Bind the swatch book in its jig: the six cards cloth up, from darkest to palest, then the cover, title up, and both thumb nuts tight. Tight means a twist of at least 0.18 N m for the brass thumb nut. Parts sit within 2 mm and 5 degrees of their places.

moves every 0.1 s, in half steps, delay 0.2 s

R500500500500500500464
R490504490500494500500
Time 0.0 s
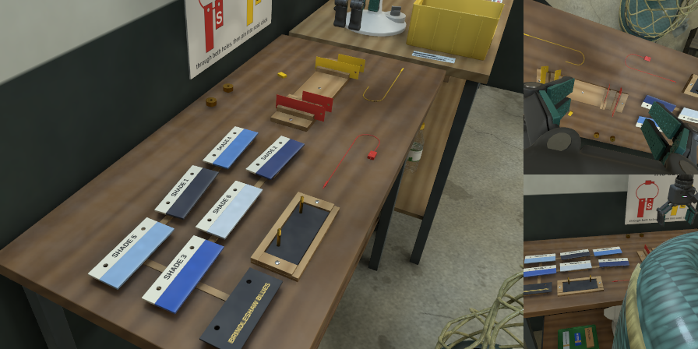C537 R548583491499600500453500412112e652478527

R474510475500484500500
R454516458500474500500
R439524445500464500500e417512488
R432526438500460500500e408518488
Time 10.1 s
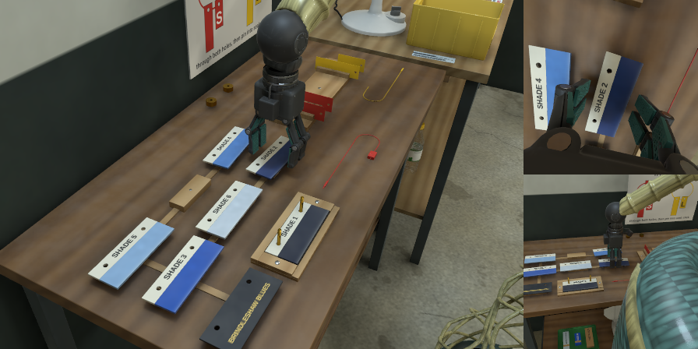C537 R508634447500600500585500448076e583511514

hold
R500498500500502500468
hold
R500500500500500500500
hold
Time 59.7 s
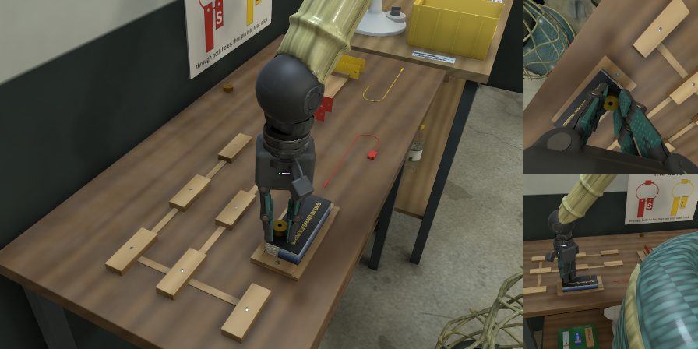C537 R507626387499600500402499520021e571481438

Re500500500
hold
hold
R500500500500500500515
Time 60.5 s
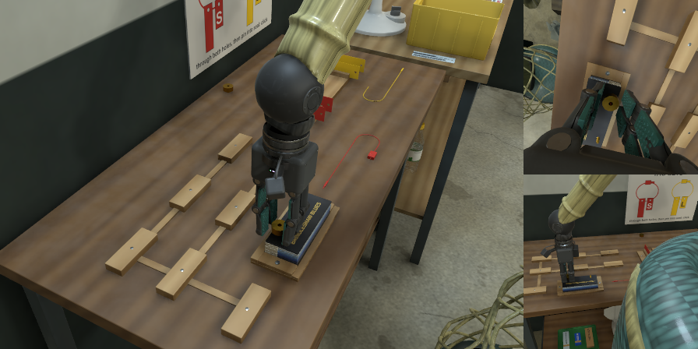C537 R507626387499600500413499549035e571481438

R501500499500450500500e489516538
R500500500500406500500
R499500501500388500500e476542582
R500500500500384500500
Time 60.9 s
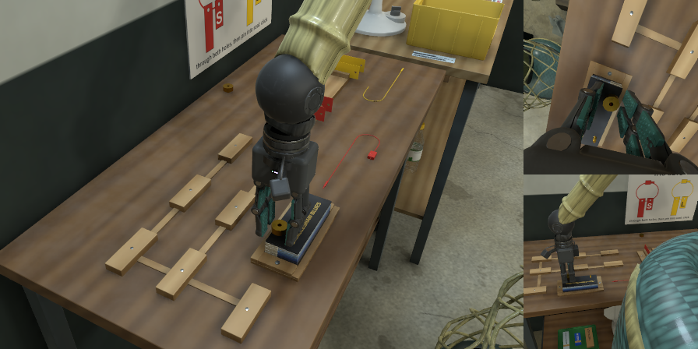C537 R507626387499600500403499524036e569484445

R501500499500382500500e477552577
R501500499500384500500
R500500500500386500500e482556565
R500500500501388499500
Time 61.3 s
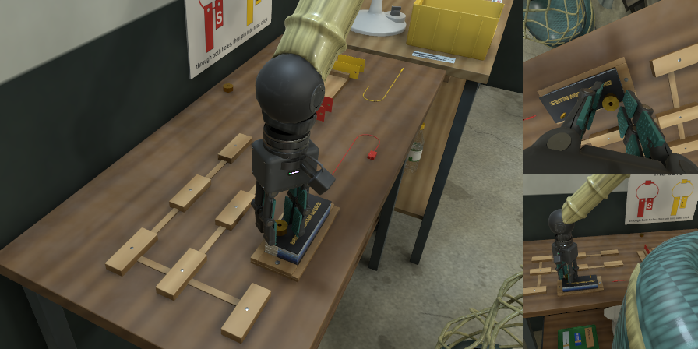C537 R507626387499600500420499440036e564494462

R500502500501392499500e485552551
R500500497500392500500
R501500499499392499500e488550542
R501500499500394500500e489550541
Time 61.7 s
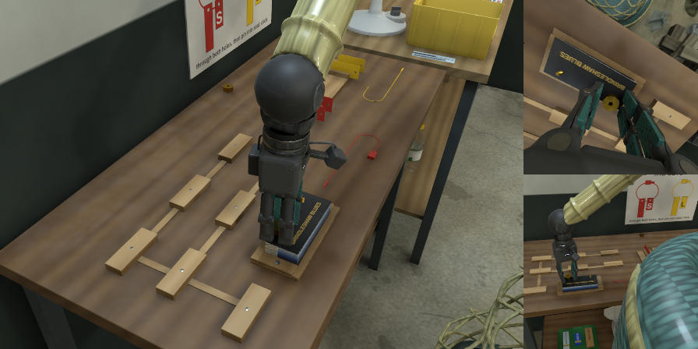C537 R507626387499600500493500400036e561506474

R500502500500394500500
R500500500500394500500e492542530
R500500500500396500500
R501500499500396500500e493540521
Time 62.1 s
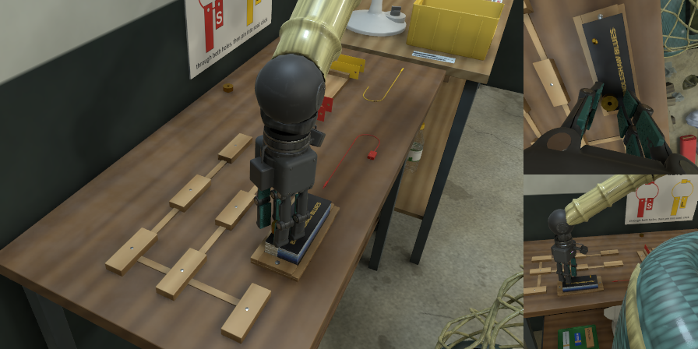C537 R507626387499600500568501427036e559516482

R500500497500398500500
R500500500500398500500e494536517
R500500500500398500500e495536518
R500500500500396500500e495534515
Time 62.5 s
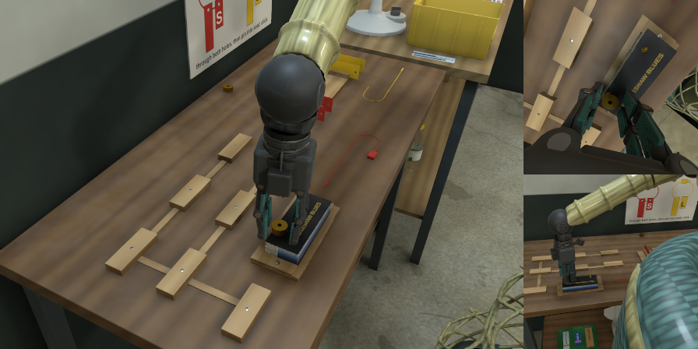C537 R507626387499600500599501487036e558522485

R500500500500398500500e496532513
R500500497500398500500
R501502499500400500500e497528511
R500500500500398500500
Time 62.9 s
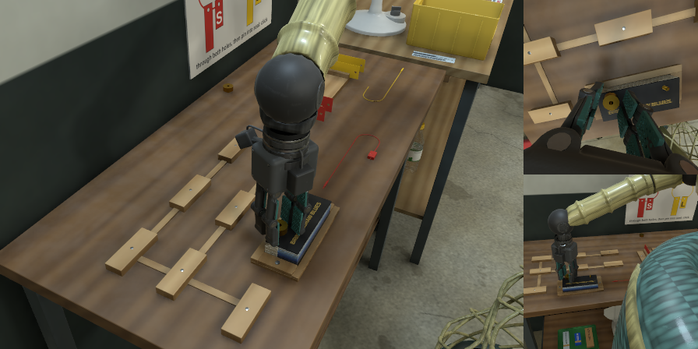C537 R507626387499600500573500568036e557531489

R500500500500398500500e497528511
R500500500500400500500
R500500500500432500500e498518507
R501500499500474500500
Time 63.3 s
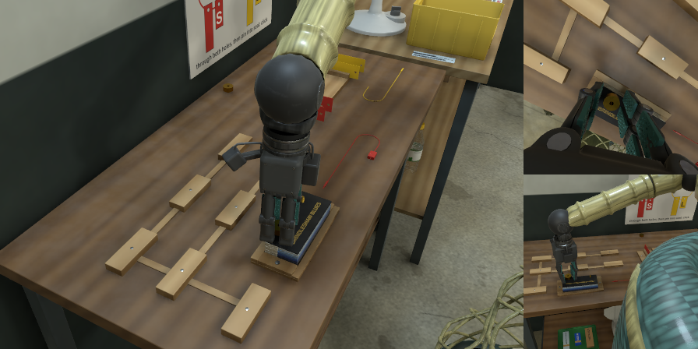C537 R507626387499600500504500600036e556536491

hold
hold
R500500500500500500473
hold
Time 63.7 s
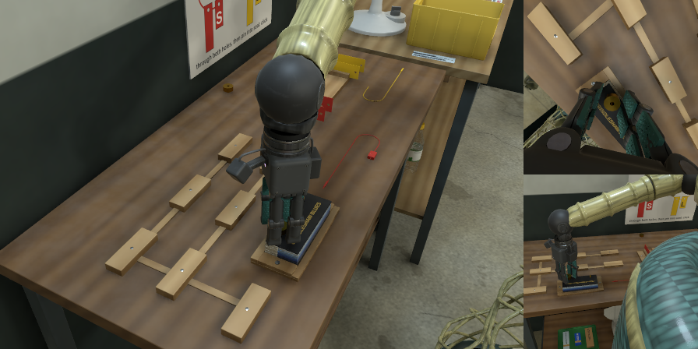C537 R507627387499600500483500599036e556538492

hold
hold
hold
hold
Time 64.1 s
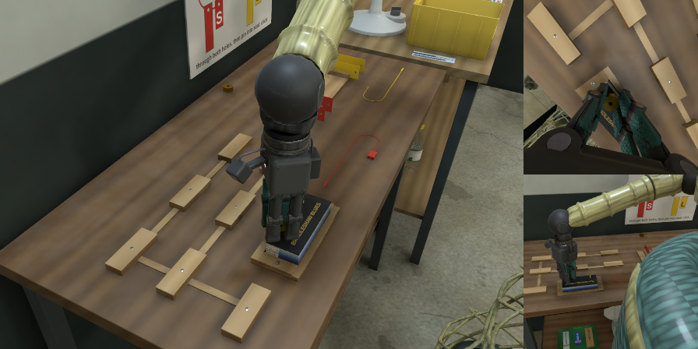C537 R507627387499600500483500599021e556538492

R500498500500516500500
R500498500500556500500e501486496
R501500499500590500500e502482493
R501500499500600500500
R500500500500602500500e502474487
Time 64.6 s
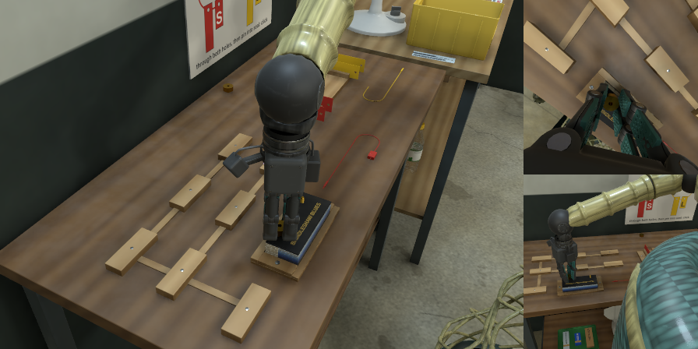C537 R507627387499600500521500598021e556535491

R500500500500602500500e502478490
R500500500500602500500e503474489
R500500500500602500500e503470486
R500500500500602500500e504470487
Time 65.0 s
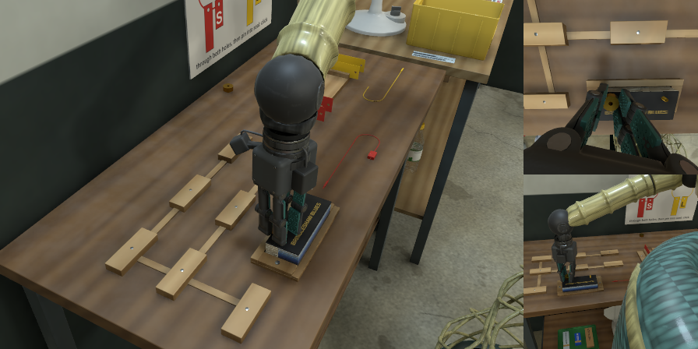C537 R507627387499600500584501554021e557529488

R500500500500602500500e503468483
R500500500500600500500e505468482
R500500500500602500500e505466479
R500500500500604500500e506464477
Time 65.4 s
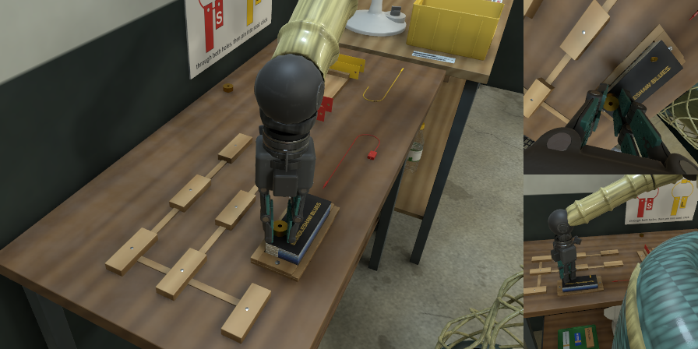C537 R507627387499600500598501480021e558522485

R500500500501606499500e506460475
R500500500501606499500e506460472
R500500500500606500500e508458470
R501500501500606500500e509456466
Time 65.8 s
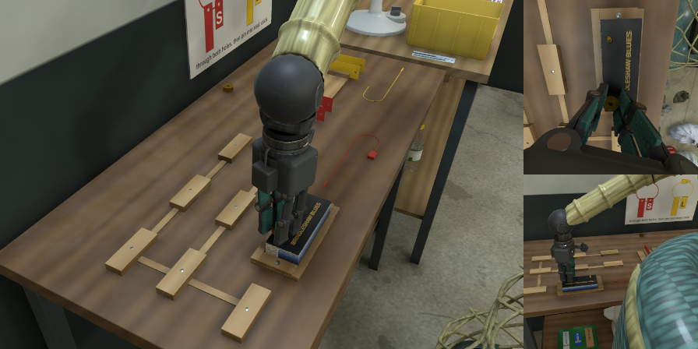C537 R507627387499600500553500415021e559513480

R501500501500606500500e509456463
R500500500501608499500e509454458
R500500500501610499500e512452452
R500500500501612501500e515450447
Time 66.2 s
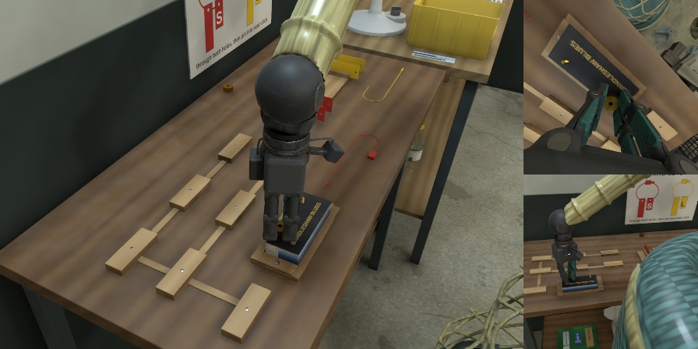C537 R507627387500600500475500403021e561504472

R500500500501614501500
R500500500501616499500e517446431
R500500500501616499500e518450430
R500500500501618501500e520452423
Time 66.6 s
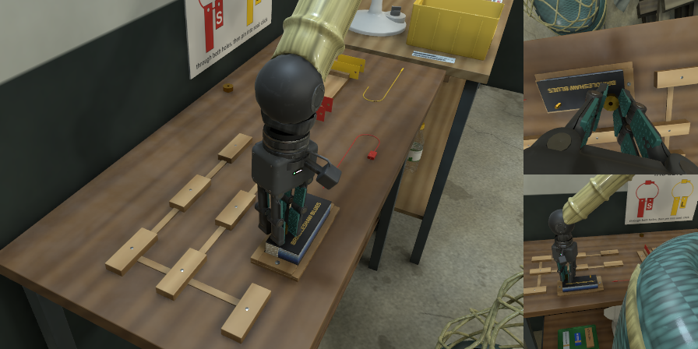C537 R507627387500600500410499457021e565492459

R501500501503616500500
R500500500501606499500e521462421
R500500500501564501500
hold
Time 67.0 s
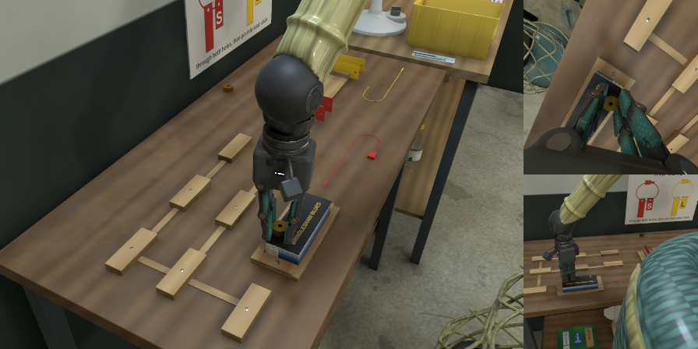C537 R507627387500600500409500541021e569483442

R499500501500502500500
hold
R500500500
hold
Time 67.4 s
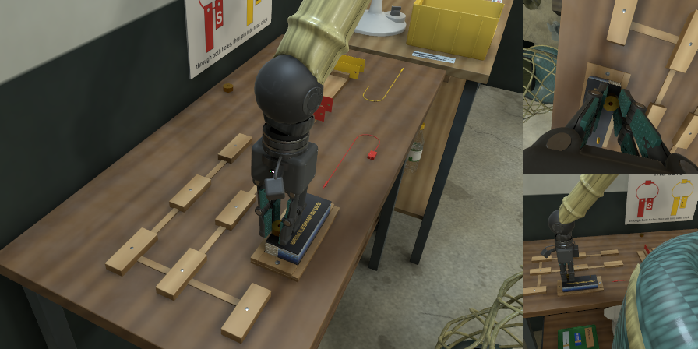C537 R507627387499600500413500549021e570482440

R500500500500500500515
hold
hold
R501500499
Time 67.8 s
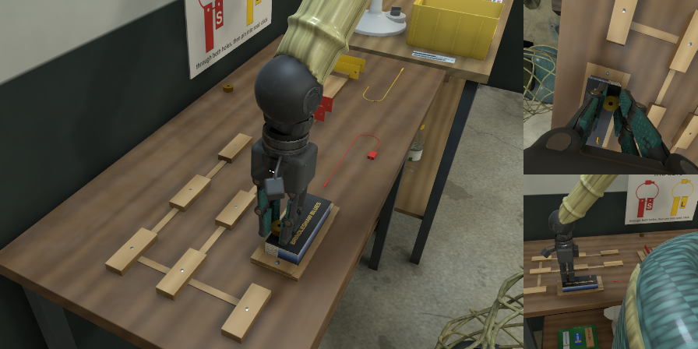C537 R507627387499600500413500549035e570482440

R501500499500488500500
R500500500500444500500e488518542
R500500500500402500500e479536573
R501502501500386500500e477546583
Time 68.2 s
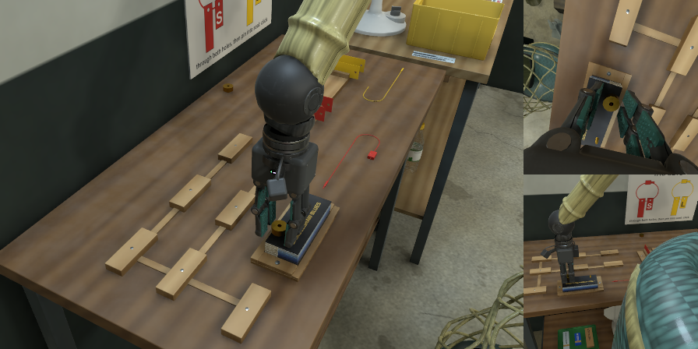C537 R507627387499600500405499532036e569483444

R500500500500384500500
R501500499500384500500e479552573
R501500499500384500500e479556570
R500502500500384500500
